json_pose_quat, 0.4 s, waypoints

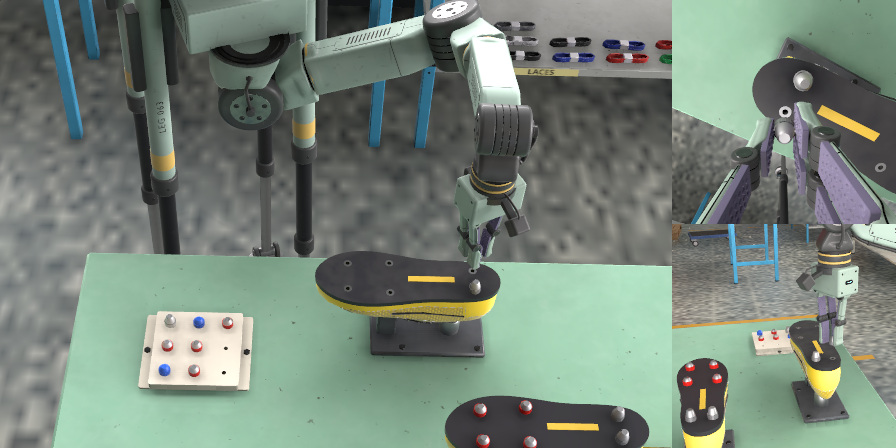R 682 212 189, -1 0 -100, 11 -99 0, 15. Base. Camera 1589 -389 1460, -61 25 -76, 34 94 4
{"arm": {"position": [0.682, 0.212, 0.189], "rotation": [0.000, 0.998, 0.057, -0.003], "gripper": 0.015}, "base": [0.000, 0.000, 0.000]}

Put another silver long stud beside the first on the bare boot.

{"arm": {"position": [0.682, 0.211, 0.183], "rotation": [0.000, 0.998, 0.056, -0.002], "gripper": 0.009}}
